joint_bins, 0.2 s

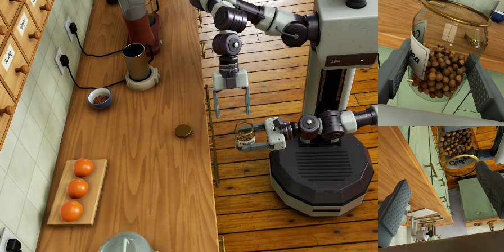R joints 15 117 5 122 -64 18 -57, 427 -445 159, 50 4 -87, -14 99 -3, 90. L joints 72 -12 -93 75 0 -6 -107, 461 -418 58, 12 -99 -10, -99 -12 0, 70. Torso joints 618. Camera 1323 -406 1118, -65 -14 -74, -7 99 -13

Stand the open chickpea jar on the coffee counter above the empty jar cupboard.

120 130 138 145 136 113 162 222 128 128 128 128 128 128 128 148 128
